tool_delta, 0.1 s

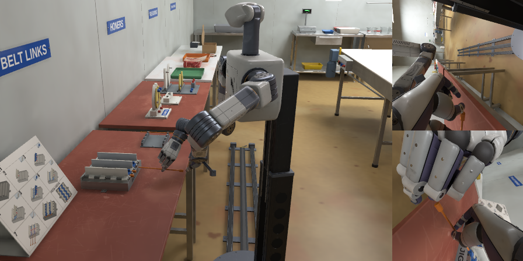R -150 797 1589, -52 85 6, -11 0 -99, 0, tips 16 39 124, 16 55 126, 7 44 69, -10 41 61, -22 40 55. L -29 797 1586, -56 73 39, -56 0 -83, 5, tips 15 -32 124, 15 -61 125, 6 -43 74, -10 -40 66, -21 -39 59. Base. Camera 848, 0 36 93, 100 0 0

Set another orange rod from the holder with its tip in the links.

R492500504499501499500t501505498i501495499m500500500r500500500l500500500 L500500500500500500501t500500500i500500500m500500500r500500500l500500501 B500500500
